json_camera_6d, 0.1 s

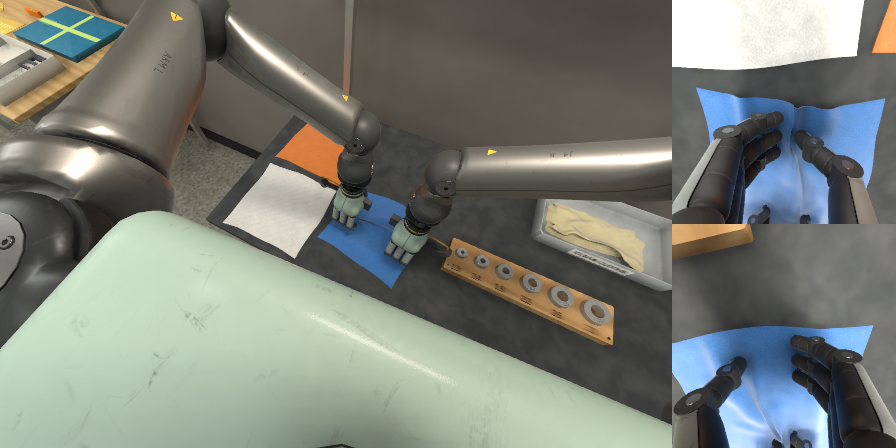R 177 69 679, -2 46 89, -56 73 -39, 51, tips 0 -53 145, 23 16 147, 0 16 146, -23 16 146. L 40 -19 721, 0 44 90, 57 -74 36, 13, tips 0 21 147, 23 -10 147, 0 -9 147, -23 -10 146. Base. Camera 658, 0 -44 -90
{"right": {"position": [0.177, 0.069, 0.679], "rotation": [0.829, 0.502, -0.247, -0.559, 0.732, -0.390], "gripper": 0.051, "thumb": [0.000, -0.053, 0.145], "index": [0.023, 0.016, 0.147], "middle": [0.000, 0.016, 0.146], "ring": [-0.023, 0.016, 0.146]}, "left": {"position": [0.040, -0.019, 0.721], "rotation": [-0.824, -0.509, 0.248, 0.567, -0.740, 0.362], "gripper": 0.013, "thumb": [0.000, 0.021, 0.147], "index": [0.023, -0.010, 0.147], "middle": [0.000, -0.009, 0.147], "ring": [-0.023, -0.010, 0.146]}, "base": [0.000, 0.000, 0.000]}

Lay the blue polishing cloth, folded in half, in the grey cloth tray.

{"right": {"position": [0.177, 0.070, 0.681], "rotation": [0.829, 0.503, -0.246, -0.559, 0.729, -0.394], "gripper": 0.025, "thumb": [0.000, -0.031, 0.146], "index": [0.023, 0.010, 0.147], "middle": [0.000, 0.010, 0.146], "ring": [-0.023, 0.010, 0.146]}, "left": {"position": [0.037, -0.014, 0.724], "rotation": [-0.823, -0.512, 0.246, 0.568, -0.730, 0.381], "gripper": 0.000, "thumb": [0.000, 0.013, 0.145], "index": [0.023, -0.010, 0.147], "middle": [0.000, -0.009, 0.147], "ring": [-0.023, -0.010, 0.146]}, "base": [0.000, 0.000, 0.000]}
